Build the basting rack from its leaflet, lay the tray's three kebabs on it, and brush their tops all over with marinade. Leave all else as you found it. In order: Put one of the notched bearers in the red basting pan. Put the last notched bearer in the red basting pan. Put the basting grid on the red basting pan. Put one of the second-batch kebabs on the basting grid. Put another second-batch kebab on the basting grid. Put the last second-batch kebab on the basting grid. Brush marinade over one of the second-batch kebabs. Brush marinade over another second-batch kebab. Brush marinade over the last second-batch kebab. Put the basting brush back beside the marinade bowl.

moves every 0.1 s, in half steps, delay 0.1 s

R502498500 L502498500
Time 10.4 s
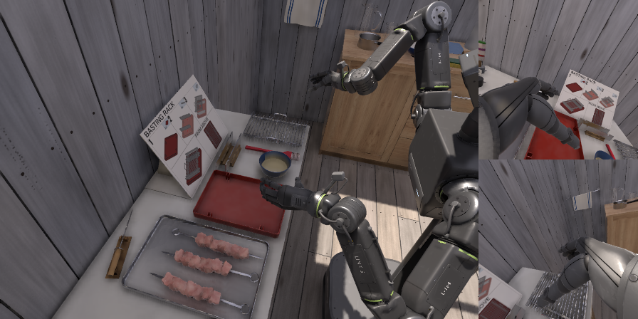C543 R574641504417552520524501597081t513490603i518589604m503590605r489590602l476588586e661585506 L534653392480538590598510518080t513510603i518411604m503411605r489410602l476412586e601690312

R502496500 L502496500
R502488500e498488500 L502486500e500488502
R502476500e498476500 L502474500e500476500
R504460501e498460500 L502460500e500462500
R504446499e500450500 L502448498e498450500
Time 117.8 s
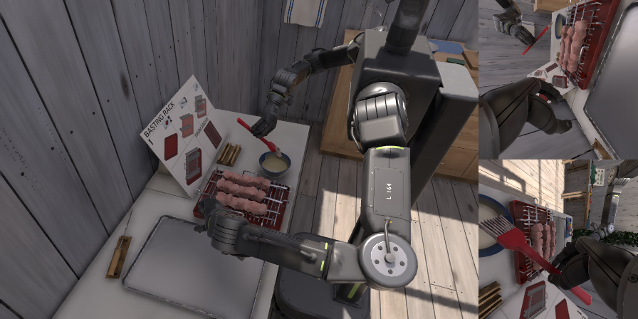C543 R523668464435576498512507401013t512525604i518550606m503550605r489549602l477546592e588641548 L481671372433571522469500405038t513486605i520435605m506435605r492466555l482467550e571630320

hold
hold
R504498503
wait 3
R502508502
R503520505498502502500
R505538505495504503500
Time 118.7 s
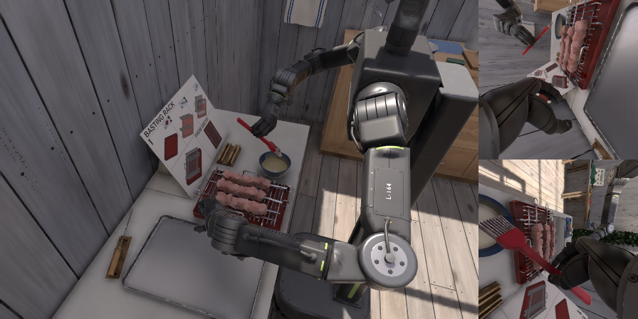C543 R523668464435576498512507401013t512525604i518550606m503550605r489549602l477546592e588641548 L481671372433571522469500405038t513486605i520435605m506435605r492466555l482467550e571630320

R507554505493506503500
R507566505493506503500
R510570503
R508566501
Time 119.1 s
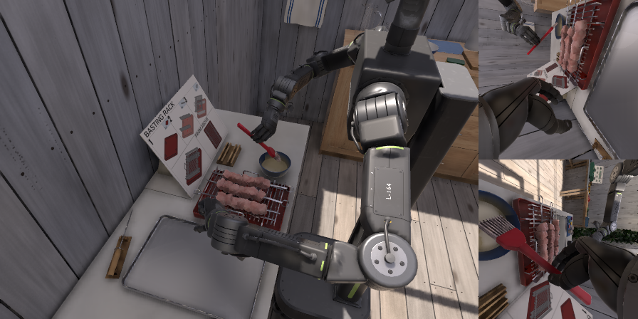C543 R523677465434575498509504400013t512525604i518550606m503550605r489549602l477546592e593645547 L481671372433571522469500405038t513486605i520435605m506435605r492466555l482467550e571630320

R508556501
R502540502
R498524500
R494512501t500516495
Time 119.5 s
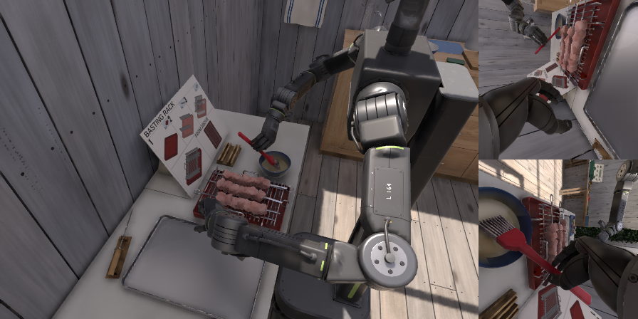C543 R523685465433575497508504400013t512525604i518550606m503550605r489549602l477546592e595647546 L481671372433571522469500405038t513486605i520435605m506435605r492466555l482467550e571630320

R492500501
R494484501
R498466502
R502446500
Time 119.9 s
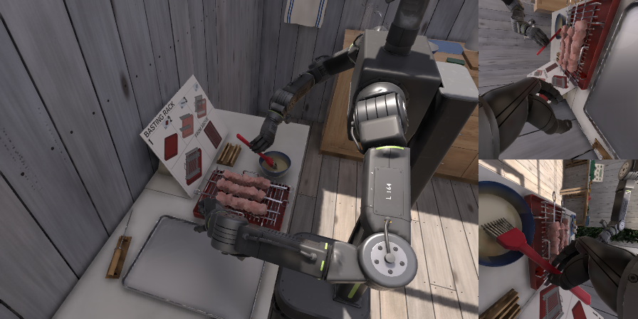C543 R522685465433574497508504400013t512525604i518550606m503550605r489549602l477546592e594647546 L481671372433571522469500405038t513486605i520435605m506435605r492466555l482467550e571630320

R504432501
R505424493500502500500
R505424480500504500500
R500432456500508500500
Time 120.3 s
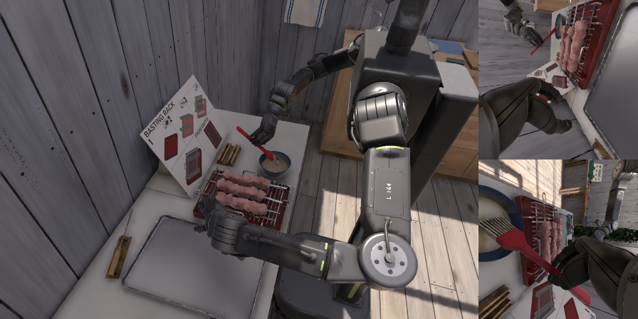C543 R522676465433575498508504400013t512525604i518550606m503550605r489549602l477546592e592645547 L481671372433571522469500405038t513486605i520435605m506435605r492466555l482467550e571630320

R494446430500512500500
R489460407500516500500
R486470391498518500500
R484476385498520502500
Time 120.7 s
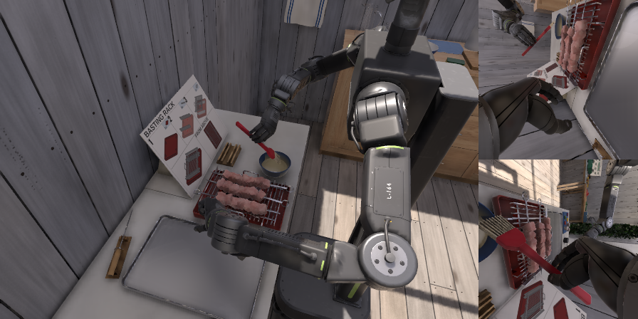C543 R521667453434575502501504400013t512525604i518550606m503550605r489549602l477546592e581649536 L481671372433571521469500405038t513486605i520435605m506435605r492466555l482467550e571630320

R483478380500522502500
R485478381500522502500e428520372
R485478379500522500500e416488383
R483478378500520500500e406456393
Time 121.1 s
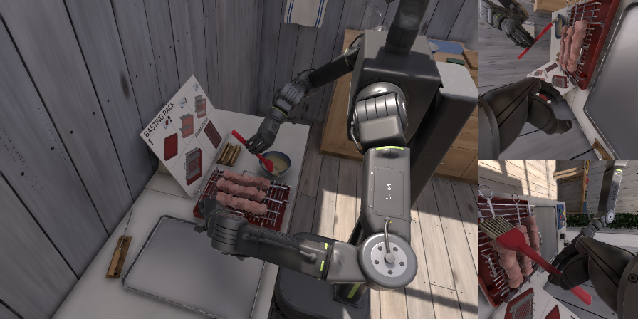C543 R517664434434575510489504401013t512525604i518550606m503550605r489549602l477546592e569653516 L481671372433572521469500405038t513486605i520435605m506435605r492466555l482467550e571630320

R485482381500520500500e404436397
R486486389500518502500e415428403
R488494401500516502500e430432411
R493500426500512502500t501516494e451446432
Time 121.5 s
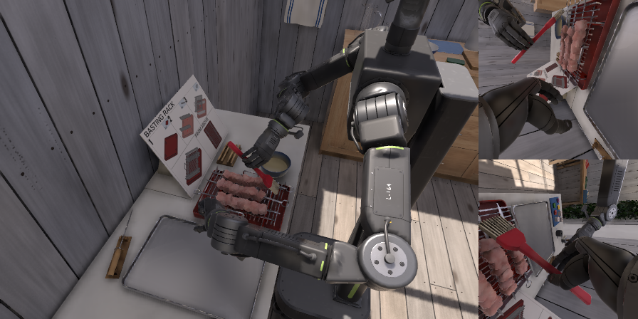C543 R514661415436575518478504402013t512525604i518550606m503550605r489549602l477546592e555643500 L481671372433572521469500405038t513486605i520435605m506435605r492466555l482467550e571630320

R495506453498508502500e470462455
hold
hold
hold
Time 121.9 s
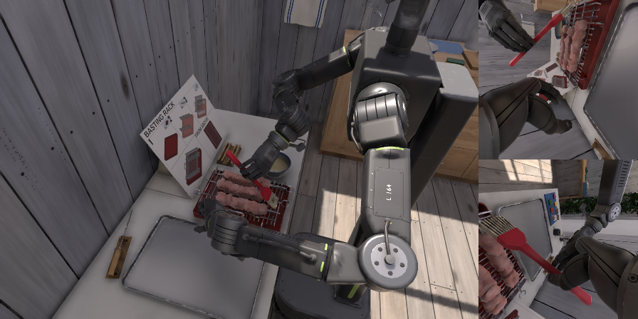C543 R513662408436574520474504404013t513525604i518550606m503550605r489549602l477546592e551639495 L481671372433571522469500405038t513486605i520435605m506435605r492466555l482467550e571630320

R502500500
hold
hold
hold
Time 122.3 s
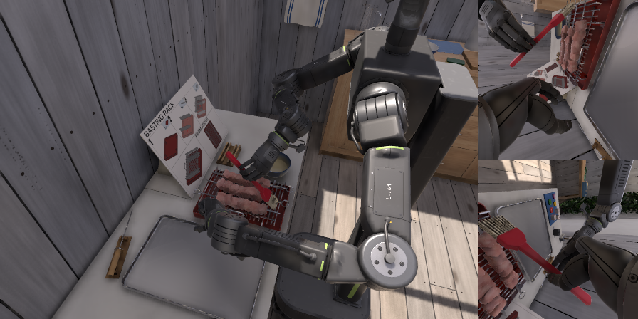C543 R513662407436574520474504404013t513525604i518550606m503550605r489549602l477546592e551639495 L481671372433571522469500405038t513486605i520435605m506435605r492466555l482467550e571630320

hold
R504506503
R504514503
R504528503
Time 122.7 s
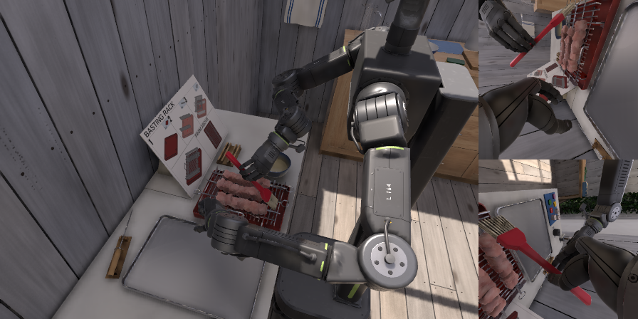C543 R513663407436574520474503404013t513525604i518550606m503550605r489549602l477546592e551639495 L481671372433571522469500405038t513486605i520435605m506435605r492466555l482467550e571630320

R499538504502500498500
R491540507
R480536511
R465524515
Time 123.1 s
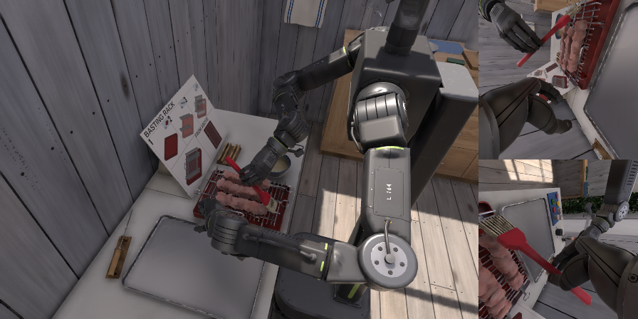C543 R512668408437575521474505404013t513525604i518550606m503550605r489549602l477546592e552641495 L481671372433571522469500405038t513486605i520435605m506435605r492466555l482467550e571630320

R450512521
R435504527t500515496i499489496m501495499
R425502532
R418500535
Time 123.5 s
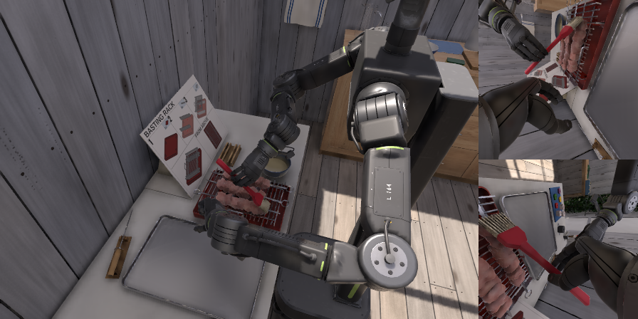C543 R504671411437575521474505404013t513524604i517550606m503550605r489550602l477546592e552640498 L481671372433571522469500405038t513486605i520435605m506435605r492466555l482467550e571630320

R414500534
R412498536e483470506
R410498535e484468502
R410498535e484468498
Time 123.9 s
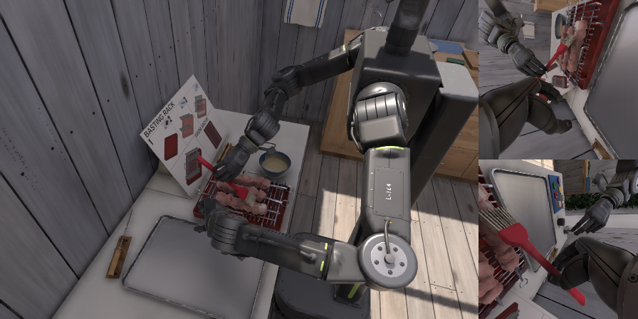C543 R489671416437575521474505404013t512524604i517550605m504550606r489549602l477546592e549635499 L481671372433571522469500405038t513486605i520435605m506435605r492466555l482467550e571630320

R410498535
R414498534
R421498531
R429498530
